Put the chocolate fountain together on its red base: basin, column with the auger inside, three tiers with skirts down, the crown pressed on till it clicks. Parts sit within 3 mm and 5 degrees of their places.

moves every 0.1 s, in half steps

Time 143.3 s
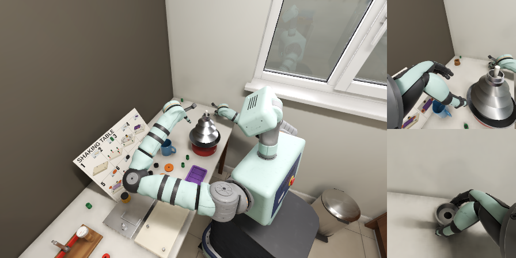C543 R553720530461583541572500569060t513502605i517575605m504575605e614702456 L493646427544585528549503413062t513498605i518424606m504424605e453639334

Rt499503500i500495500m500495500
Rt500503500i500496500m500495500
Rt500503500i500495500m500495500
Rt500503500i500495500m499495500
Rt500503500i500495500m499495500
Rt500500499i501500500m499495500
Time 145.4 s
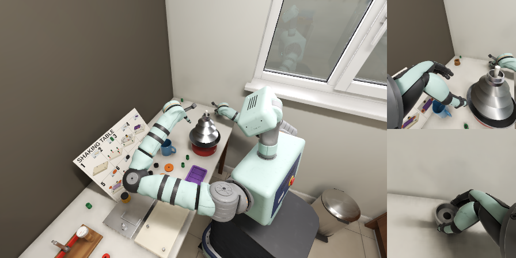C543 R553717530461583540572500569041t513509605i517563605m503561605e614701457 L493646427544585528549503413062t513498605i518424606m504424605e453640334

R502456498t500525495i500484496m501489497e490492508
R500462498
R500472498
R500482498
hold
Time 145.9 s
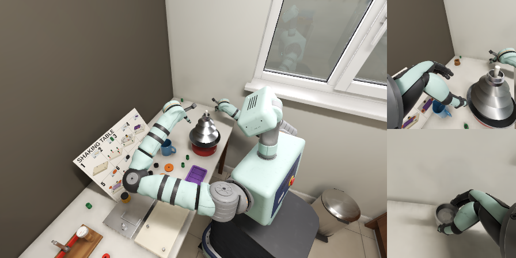C543 R553710530461583540572500569041t512508604i518563605m504560605e613700458 L493646427544585528549503413062t513498605i518424606m504424605e453639334

hold
hold
R498490488500494500500
R494480478500488500500
R491470466502482498500
R487460456502476498500
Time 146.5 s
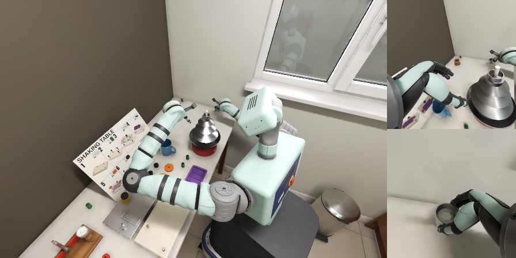C543 R551707525458583537566499575041t512508604i518563605m504561605e614701458 L493646427544585528549503413062t513498605i518424606m504424605e453640334

R485450450502470498500t502528495i499483496e514494504
R483444446502466498500t502531493i499481495m500488496e514490508
R481440444500466498500t503535491i499479494m500486495e506490508
R481438446500466498500t503536491i499478494
R483436448502464498500
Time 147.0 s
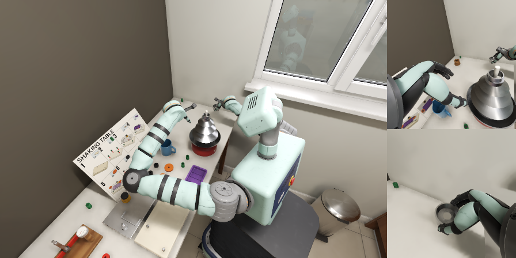C543 R546692511450583525540497592041t513508604i518563605m503560605e617699459 L493645427544585528549503413062t513498605i518424606m504424605e453639334

R483436450502464498500
R481434450500464498500
R481432450500464498500
R483432450500464498500
R483434448500466498500
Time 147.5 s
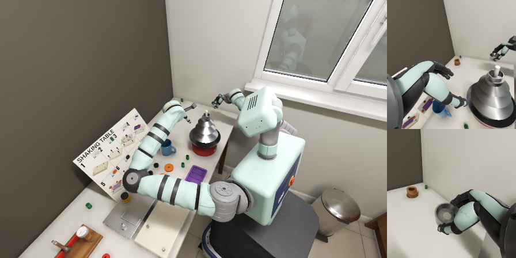C543 R540675497447584508507495600041t513508604i518563605m503560605e614693464 L493646427544585528549503413062t513498605i518424606m504424605e453640334

R483432448502466498500
R483432448502464498500
R481434448500464498500
R481434448500464498500
R481436446500464498500
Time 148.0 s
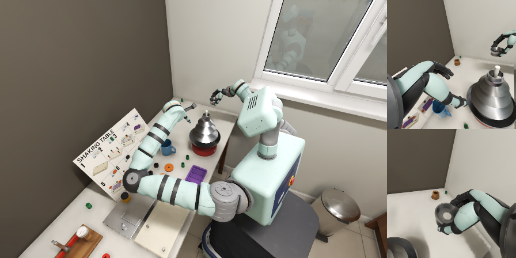C543 R535658483449586492474493596041t513508604i518563605m503560605e611679472 L493646427544585528549503413062t513498605i518424606m504424605e453640334

R479438444500464498500e470454518
R479440442500464500500e462458513
R477444440500464500500e462458511
R475450436500464498500e460460509
R475454434500464498500e456466505
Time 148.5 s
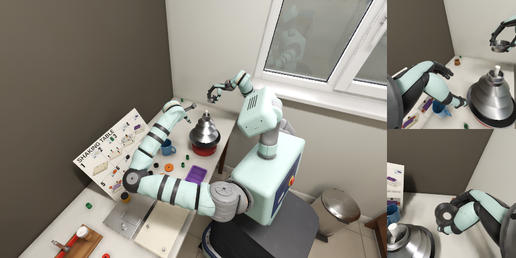C543 R529644466456587477444493582041t513508604i518563605m503560605e603666476 L493646427544585528549503413062t513498605i518424606m504424605e453640334

R475464432500466500500e452478499
R475476432500466500500e452488495
R477490436500468498500e454500491
R479504444500474498500e456512489
R485512458500480500500
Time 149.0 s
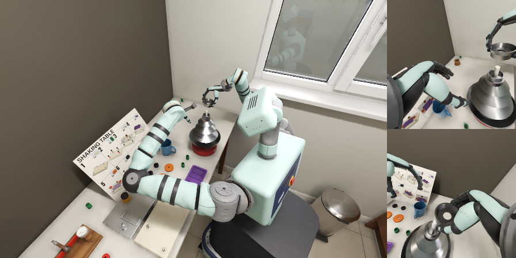C543 R522640449466588467422494562041t513508604i518563605m503560605e591663475 L493646427544585528549503413062t513498605i518424606m504424605e453639334

R490518472500486500500t501529494i499482495m501488496
R496520484t500525496i499485497m501489497
R500520492
R502510496
hold
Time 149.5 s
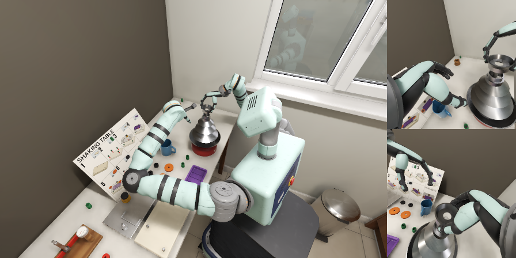C543 R520646445468588464418494557041t512508604i518563605m504561605e589668474 L493646427544585528549503413062t513498605i518424606m504424605e453640334

R502496498500498500500
hold
hold
R502502500
R502508500
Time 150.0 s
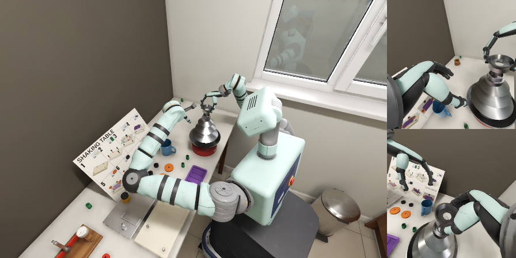C543 R521646445469588464418494557041t512508604i518563605m504560605e589669473 L493646427544585528549503413062t513498605i518424606m504424605e453640334

R500512500e494526490
R500516498e494530488
R502518498e498528490
R502516498t502526495i499485496
R502512498
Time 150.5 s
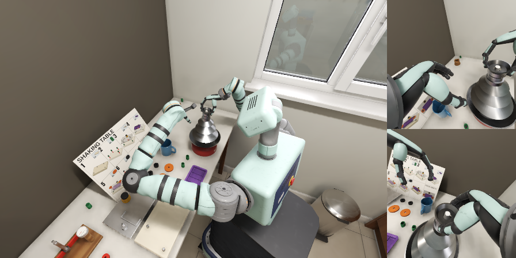C543 R520651445469588464418494557041t512508604i518563605m504560605e589675471 L493646427544585528549503413062t513498605i518424606m504424605e453640334

R502510498
R502510498
R500506498
R500502498
hold
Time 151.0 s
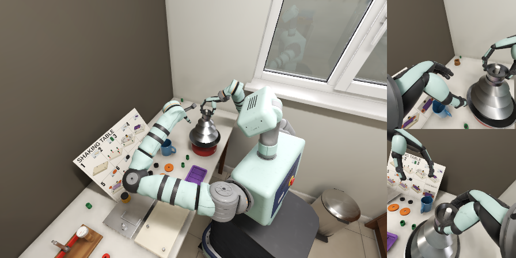C543 R520654445469588464418494557041t513508604i517562605m504560605e590678470 L493646427544585528549503413062t513498605i518424606m504424605e453640334

hold
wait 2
R502500498t500528495i500484496m501489496
R502504498502500500500t501530495i500483496m501488496
R502506498
R502508498502500500500t501532493i499481495
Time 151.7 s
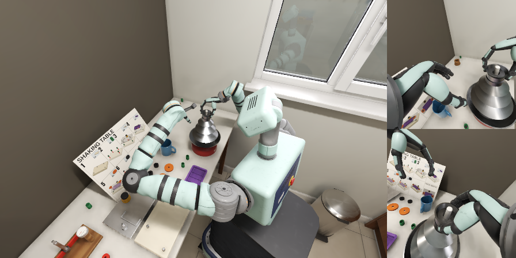C543 R520655445469588465418493557041t513508604i518562605m504560605e590678470 L493645427544585528549503413062t513498605i518424606m504424605e453639334

R500512498502500500500t501536491i499479494m500486495
R500512498t501539489i498476492m500485494
R500510498502500498500t501541488i498476492m500484494
hold
R500502500t502540488i500476492m499486496e492510494
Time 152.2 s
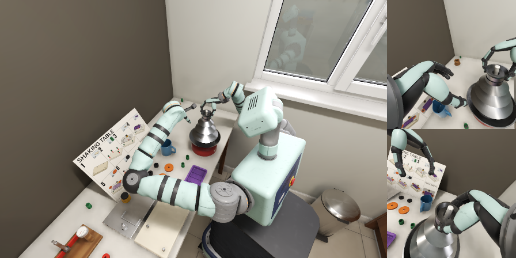C543 R520656445469589466418493557040t514509604i516561605m505560604e590679470 L493646427544585528549503413062t513498605i518424606m504424605e453640334

R502494500
R502488500
R502482498t502538489i500478493
R504482496t502539489i500477493
Rt502540488i499476492
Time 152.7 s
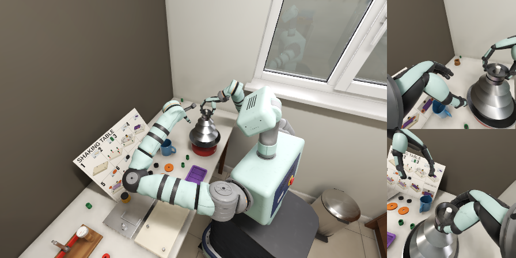C543 R520654446469589466418493557040t514509604i518562605m503560605e590677471 L493646427544585528549503413062t513498605i518424606m504424605e453639334

hold
hold
hold
hold
R502492498
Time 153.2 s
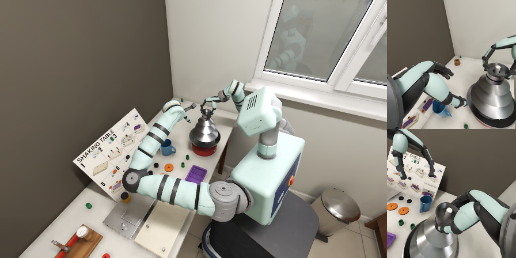C543 R520654445469589466418493557040t513509604i516562605m503561605e590677471 L493646427544585528549503413062t513498605i518424606m504424605e453639334

hold
R502496496
R502500494502500500500
R502500496
hold
hold
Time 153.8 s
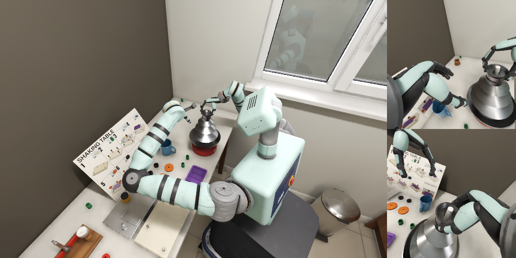C543 R520655445469589467418493557040t513509604i516562605m503561605e590677470 L493646427544585528549503413062t513498605i518424606m504424605e453639334

R502492498t502533492i501480494m501488497
R502490498t500513499i501492499m500495499
Rt500499500i500501500m500501500
Rt500499500m500501500
Rt500499500i499501500m500502500
